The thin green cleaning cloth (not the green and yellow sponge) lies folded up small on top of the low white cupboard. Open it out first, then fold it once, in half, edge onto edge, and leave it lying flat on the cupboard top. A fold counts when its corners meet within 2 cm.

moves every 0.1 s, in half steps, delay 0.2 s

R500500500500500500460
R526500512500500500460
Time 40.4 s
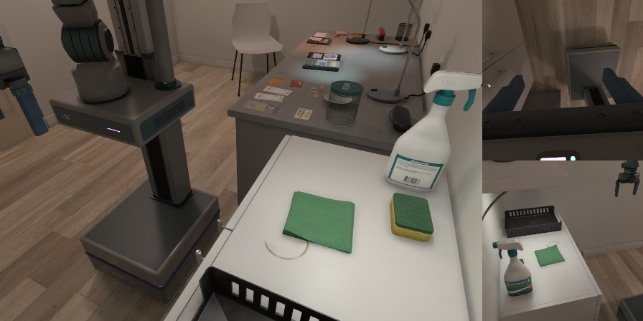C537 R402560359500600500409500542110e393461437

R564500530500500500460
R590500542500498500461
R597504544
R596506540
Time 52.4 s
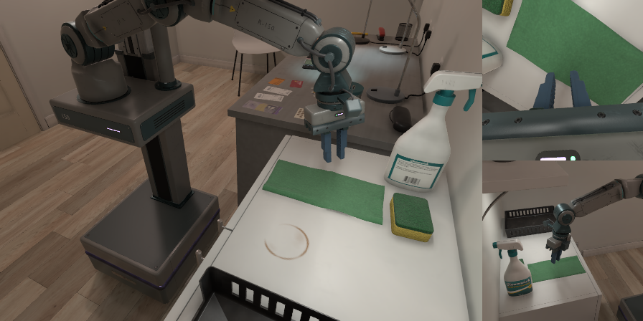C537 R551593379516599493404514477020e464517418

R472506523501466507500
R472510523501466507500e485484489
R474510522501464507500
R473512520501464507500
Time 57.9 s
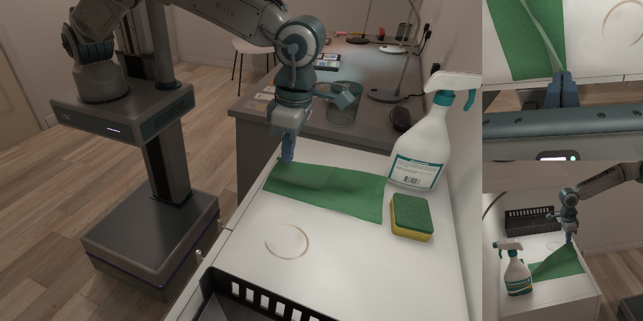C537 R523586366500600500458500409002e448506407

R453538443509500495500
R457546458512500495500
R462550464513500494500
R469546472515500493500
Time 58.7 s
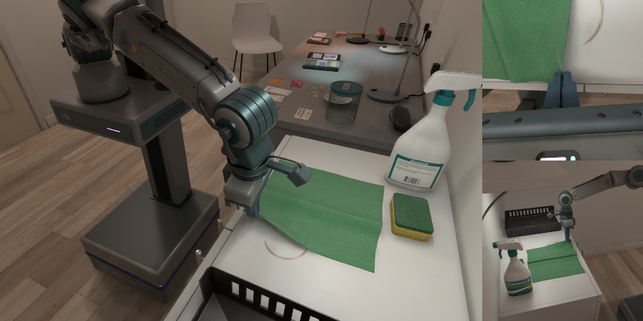C537 R506603346508598518459519411002e436520390

hold
hold
hold
R498500501500500500518
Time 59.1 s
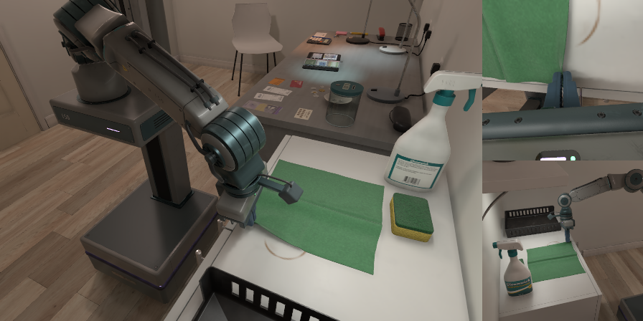C537 R504606345511596524460526412002e434525387

hold
hold
hold
hold
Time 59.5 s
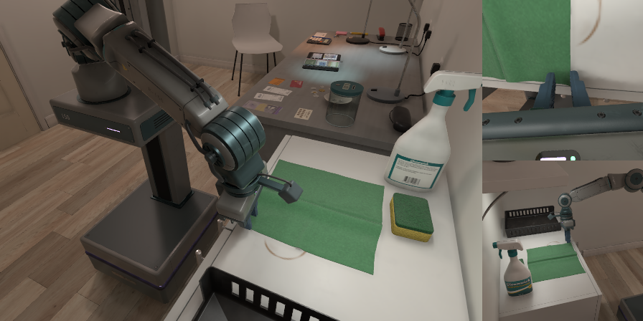C537 R504606345511596524460526412020e434525387

hold
R500496500498500501500
R503476497497502503500
R511458501493502504500
R539458519487502506500
R569472542484502508500
R586490550482500507500
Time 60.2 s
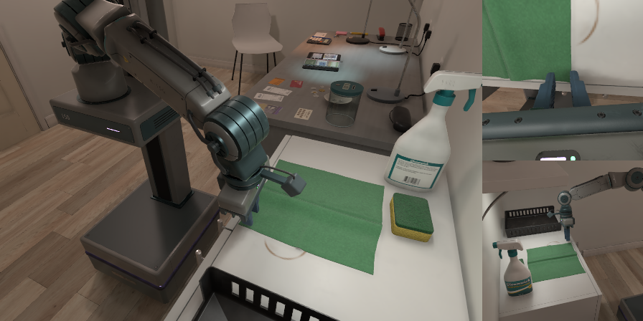C537 R506600345510598520458522412020e437521390

R591502549483500504500
R589512548484500500500
R589516548484500500500
R584522545486500499500
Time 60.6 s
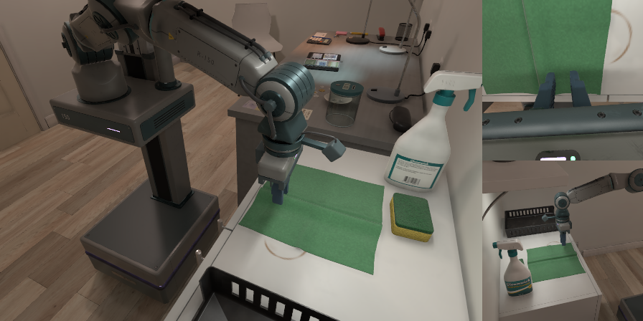C537 R522598355506599509457510410020e448521398

R575528539487500497500
R553536526492500496500
R531538516496500495500
R514532507497500497500
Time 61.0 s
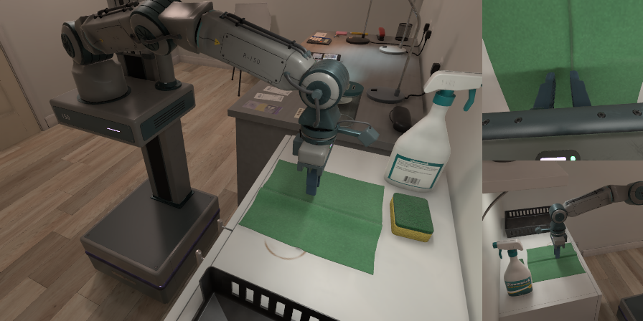C537 R540603365506600498457501410020e461530408

R503522503
R502512506
R503504510
R504502515501500502500
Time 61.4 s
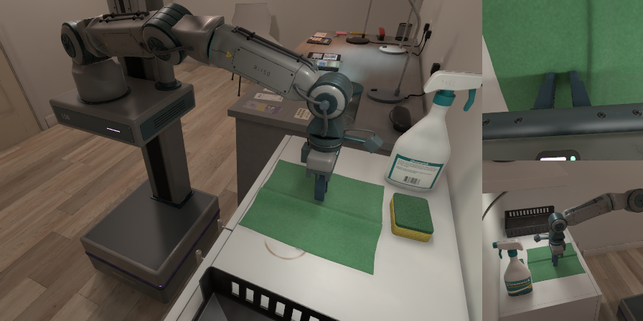C537 R545610367508600496456500410020e464535410

R503500513
R501482510501500502500
R496462511501500502500
R484448537504500507500e486448502
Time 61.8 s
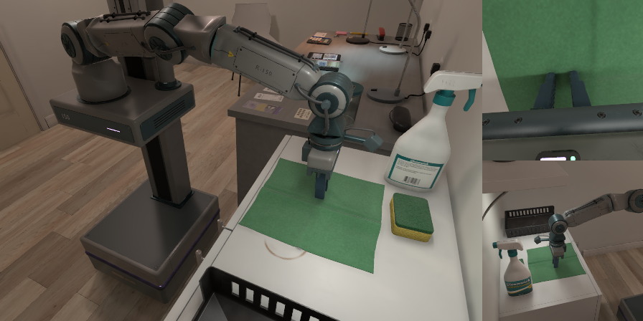C537 R545610369507600496456500410020e464534410

R473450564506502511500
R469466575505500509500
R468488574504500507500
R470502570
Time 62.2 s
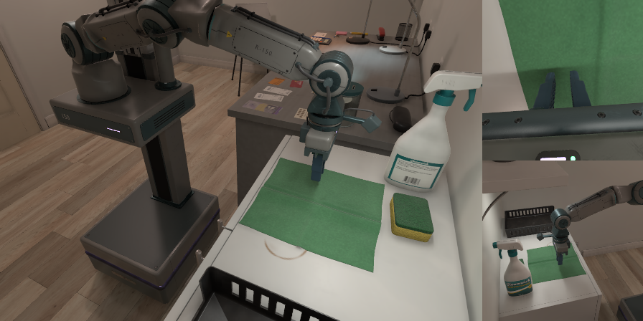C537 R543601377503600499456500410020e462524411

R471506566
R470510564
R473514559
R484510537
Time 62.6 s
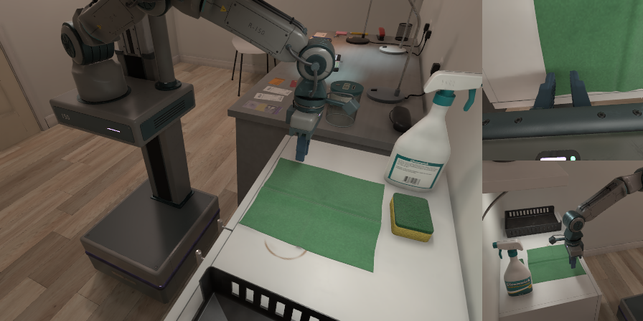C537 R536600393500600500456500410020e457509414

hold
R498500501
R500500500
R500504500
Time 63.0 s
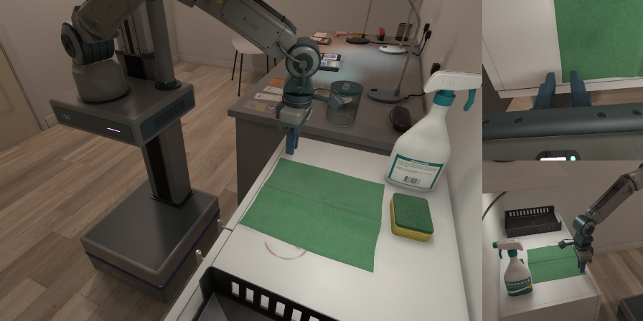C537 R532602401500600500456500410020e456504417

R496524498494500502500
R492544496491498505500
R494540499493498504500
R496526498
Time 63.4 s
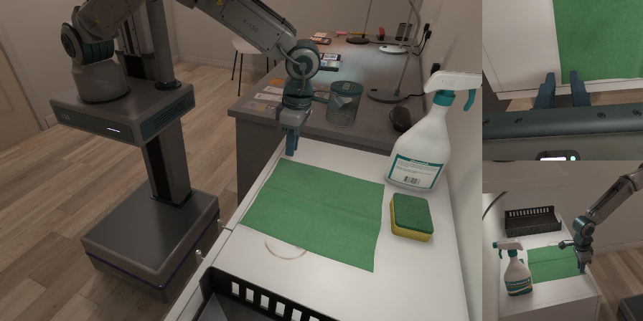C537 R532604400499600499456498410020e456505417

hold
hold
R498502501500500500497
hold
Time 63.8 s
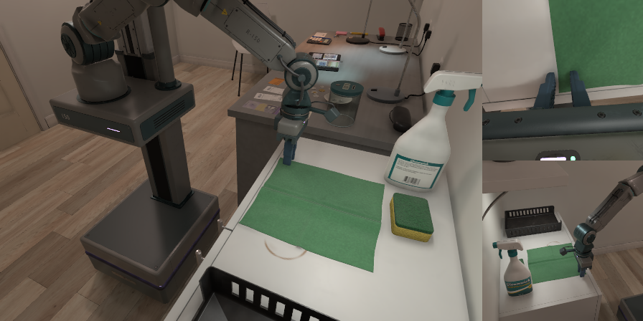C537 R531610400498600495457495410020e458507418

R500502500500500500497
hold
R500502500500500500497
hold
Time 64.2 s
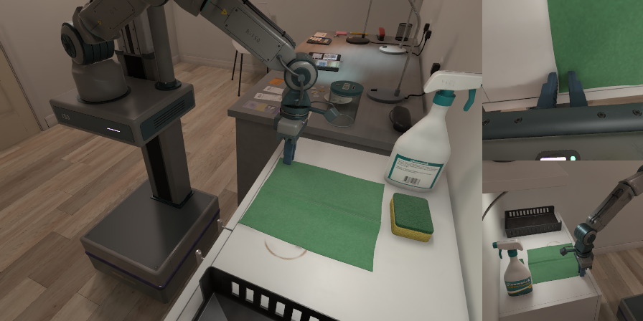C537 R531610400498600495457495410014e458507418

R500502500500500500497
hold
R500502500500500500497
hold
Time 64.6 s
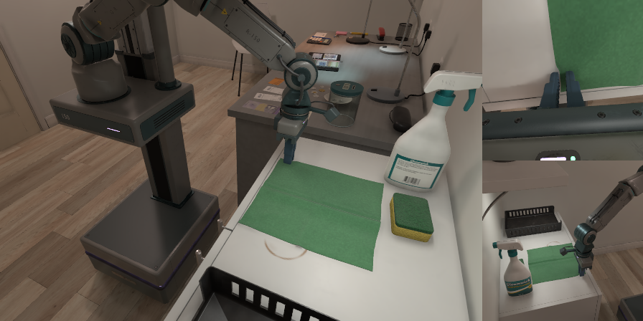C537 R531610400498600495457495410009e458507418

hold
R500502500501500502497
hold
hold
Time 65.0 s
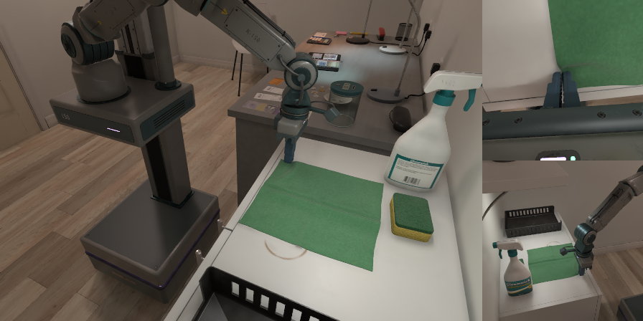C537 R531610400498600495457495410003e458507418

hold
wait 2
R500502500500500500520
hold
hold
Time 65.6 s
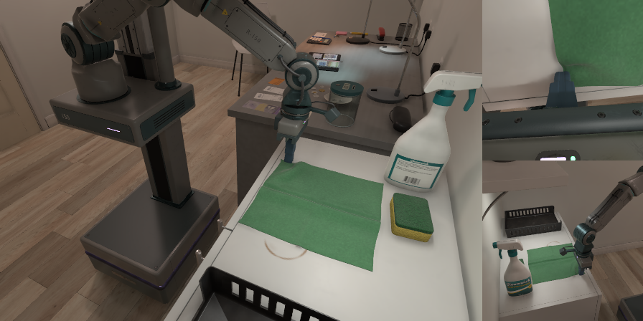C537 R531610400497600495457495410000e458507418

R500502503
hold
hold
R500488503503500497500
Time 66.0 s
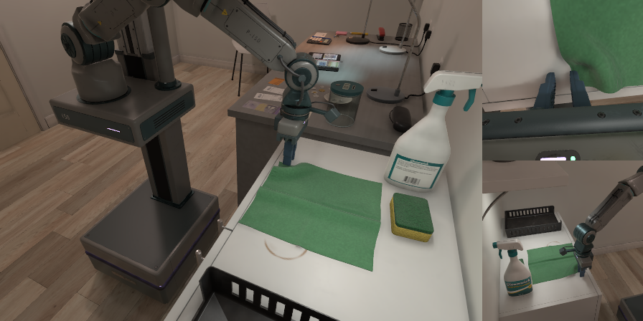C537 R531610400497600495457495410020e458507418

R500466503509500495500
R500458500509500495500
R499476498
hold
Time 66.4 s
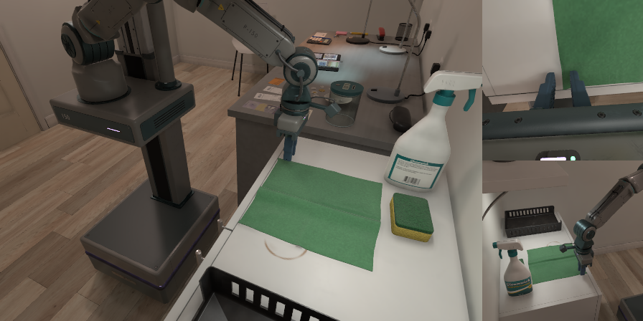C537 R531606400500600499457499410020e457505417

hold
hold
hold
R496518495498498501500
R492536494496498501500
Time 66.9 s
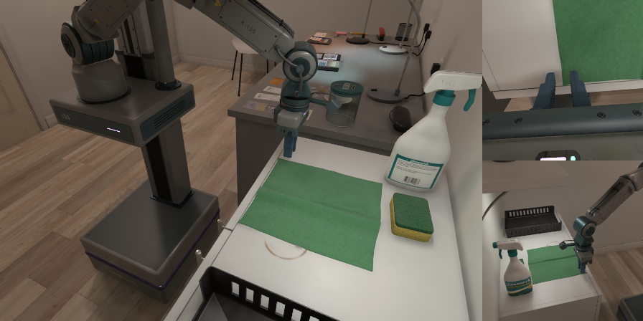C537 R531604401500600500457500410020e455504416

R495534497496498501500
R498520501
hold
R499502498
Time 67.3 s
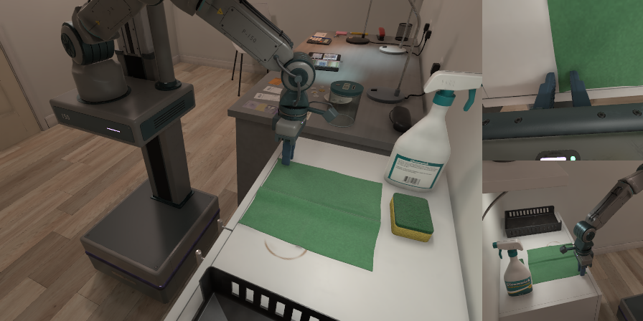C537 R530610400499600498458498409020e456506416

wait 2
R499502498501500502497
hold
R500502500500500500497
hold
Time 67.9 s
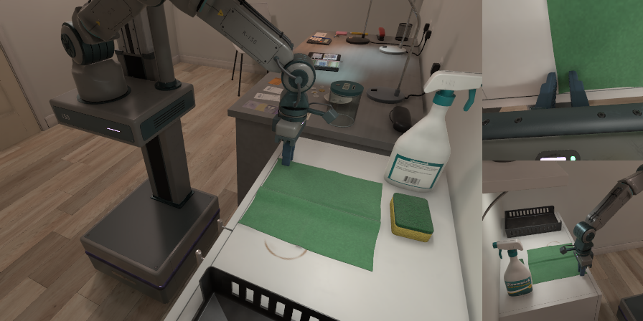C537 R530610400499600498458498409017e457507416

R498502501500500500497
hold
R500502500500500500497
hold
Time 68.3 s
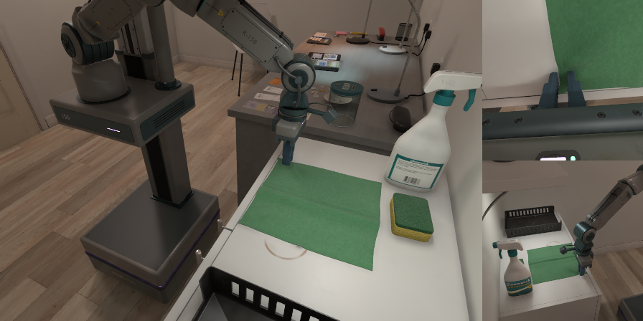C537 R530610400499600498458497409011e457507416

R500504500500500500497
hold
hold
hold
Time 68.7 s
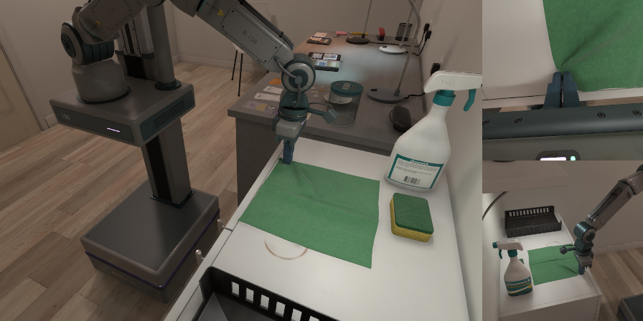C537 R530610400499600498458497409002e457507416

R498476491503500500500
R496448480506502498500
R498426463
R497420450
R496424433504500499500
R490436420507500496500
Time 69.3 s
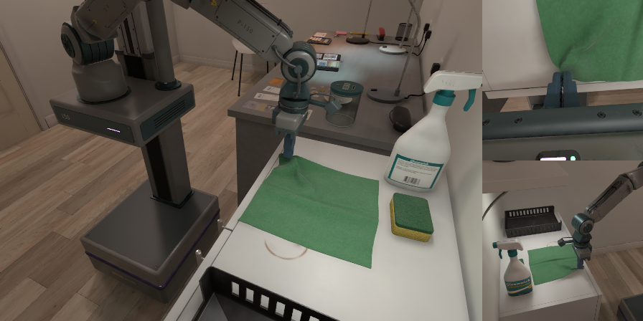C537 R530601395500600500458500409002e453504414

R480456410512500495500
R470476411516500492500
R455498415524500488500
R442516424528500487500
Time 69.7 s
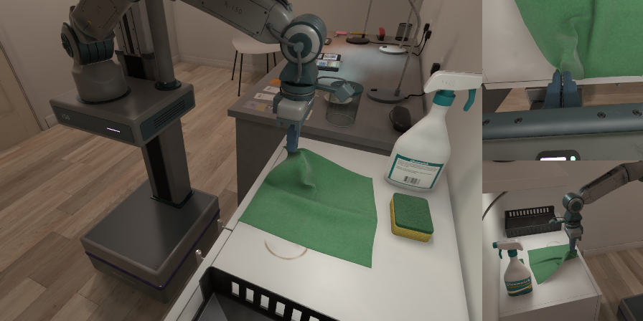C537 R528587378502600505458506410002e448505408

R443530438528500487500
R450538453524500488500
R458544465518500490500
R460546471516500492500
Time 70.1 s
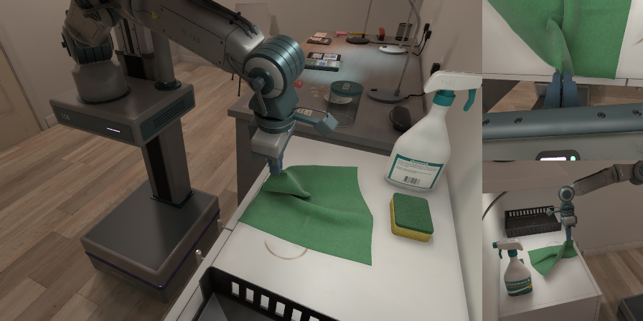C537 R517589362511596524459527413002e439513394

R468544477513500494500
R475540482509500495500
R481536487
R485530489502500499500
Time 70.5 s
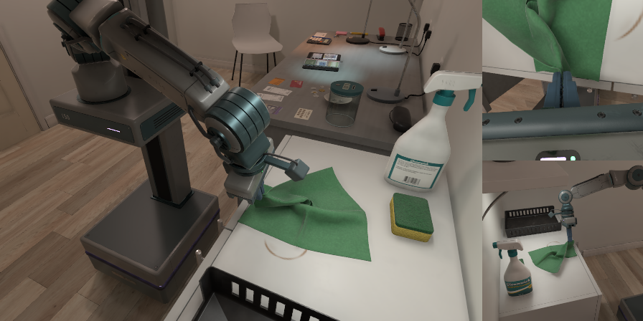C537 R508599355517592536461540417002e432522387

R493518495
hold
hold
hold
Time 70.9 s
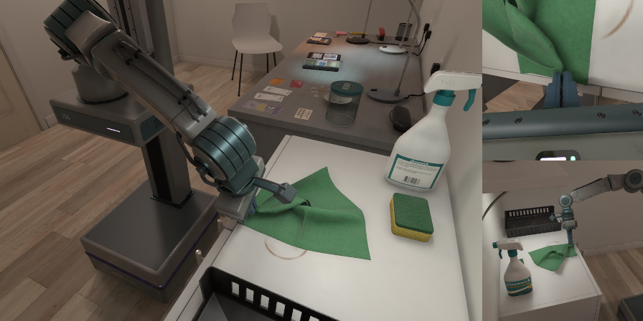C537 R505605352518590539462543418002e430527384

hold
hold
hold
hold
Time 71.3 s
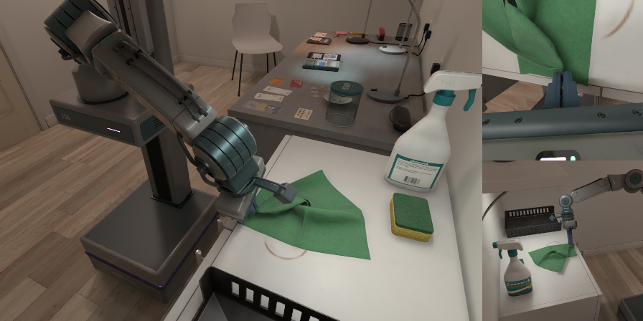C537 R505605352518591538462542418002e431527384

R492490494
R486482486
R484494484
R487512487
R494512492
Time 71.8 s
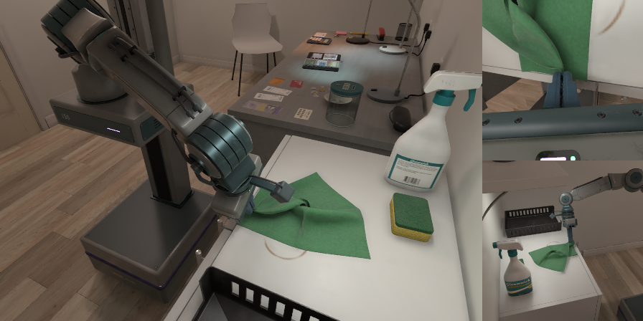C537 R503603350518591538462542418002e429526384

R497504497
hold
hold
hold
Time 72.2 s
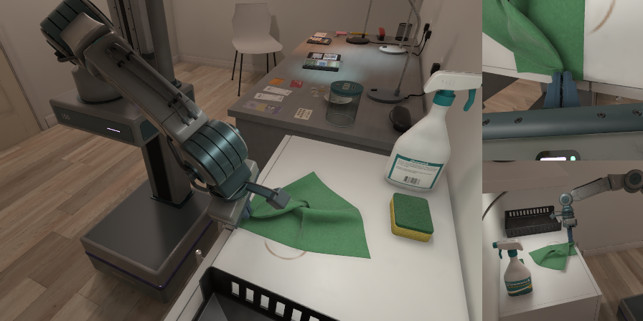C537 R502605349518591538462542418002e429527384

hold
R500500500500500500518
hold
hold
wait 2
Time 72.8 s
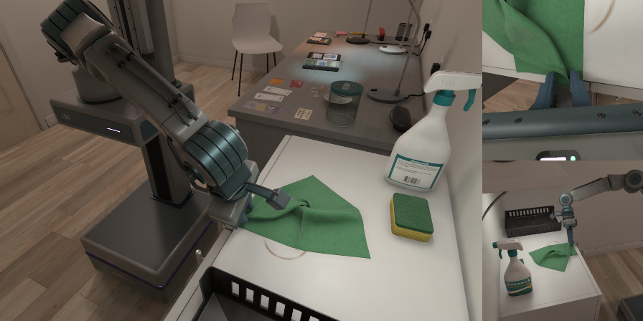C537 R502605349518591538462542418020e429527384

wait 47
R499496498
R496480493498498501500
R497464490494494502500
R508464504485484504500
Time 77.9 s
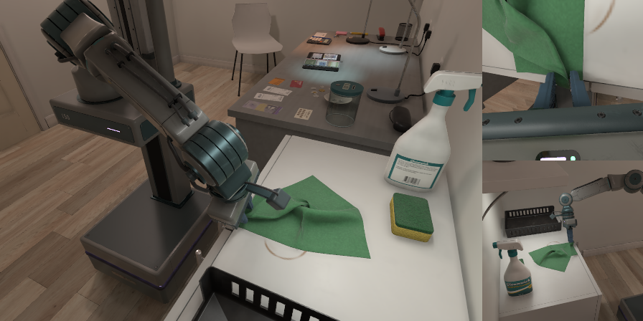C537 R502605349518591538462542418020e429527384

R521472519478478508500
R535482533475474508500
R542486538475474508500
R541492536480472507500
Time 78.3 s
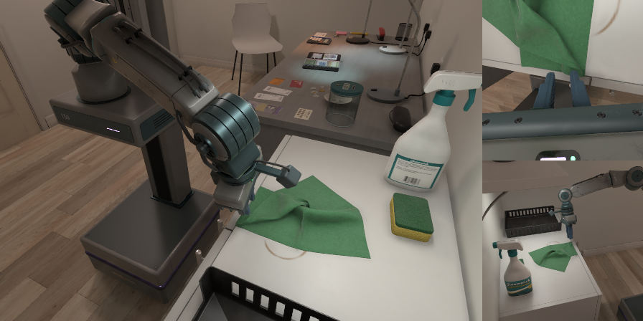C537 R504598350511595531469533411020e432522387

R538496533484468503500
R536500527489466499500
R534500529493464498500e519506513
R536502530493464498500
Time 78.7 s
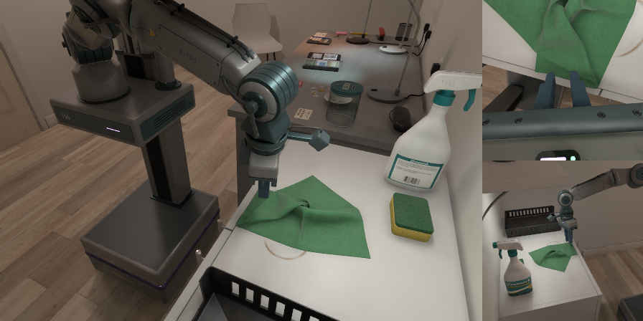C537 R513596357502599517489517402020e440516394

R534502529493464498500
R537502529493464498500
R536504527493464498500
R537506529493464498500
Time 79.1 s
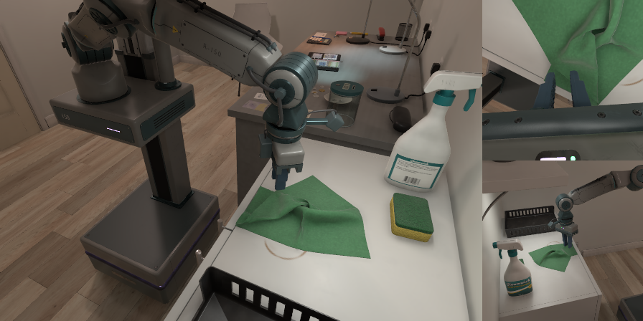C537 R522597365500599511520511403020e447518398

R537508529493464498500
R537510529493464498500
R539512528493464498500
R539514528493464498500
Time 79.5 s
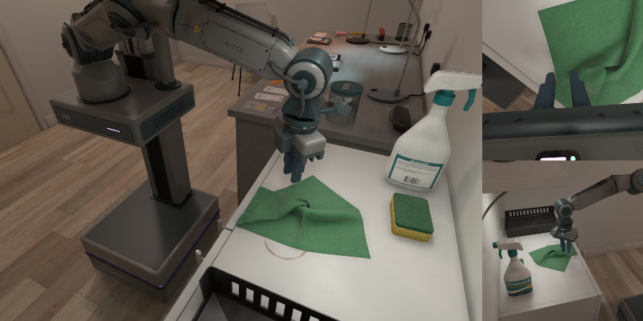C537 R529598370499600506543506410020e451520401

R537516526493468498500
R523512518496480498500
hold
hold
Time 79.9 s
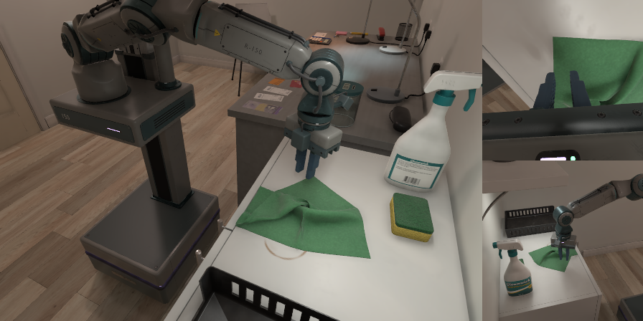C537 R537601376499600501565501424020e457523406

hold
R502516509499512498500
R501532517496524498500
R502536514496522498500
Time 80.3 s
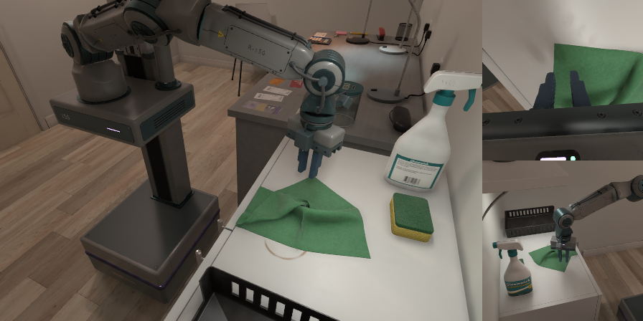C537 R538602377500600500567500426020e458524406

R499528506499516498500
R498522501499510498500
R500516500
R500506500500500500500
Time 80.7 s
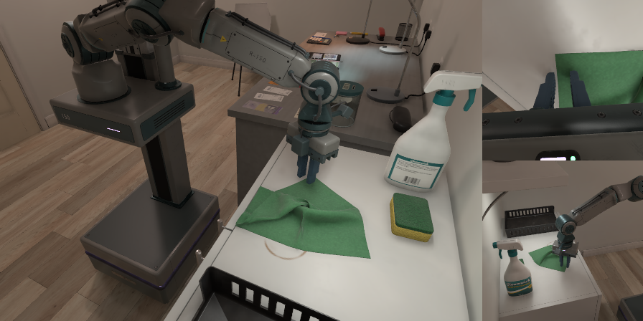C537 R538608379501600498555498417020e458524407

R500504500
hold
R498504501
hold
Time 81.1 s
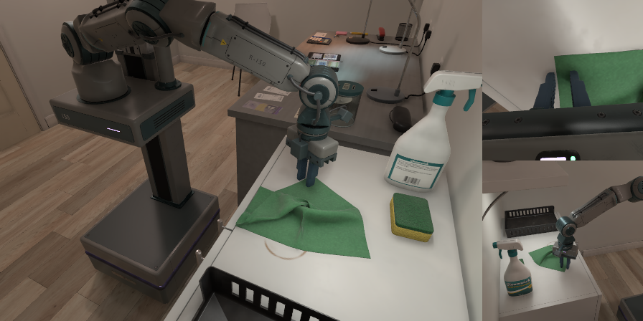C537 R538610379501600497554497416020e458524407

R498504501500500500497
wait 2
R500504500501500502497
hold
R498504501501498502497
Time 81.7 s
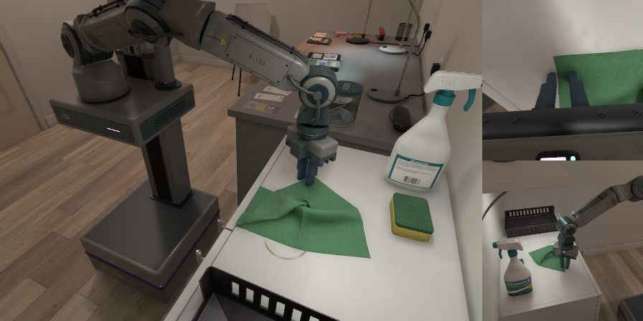C537 R539610379502600497554497416017e458524407

hold
R497504500500500500497
hold
R500504500500500500497
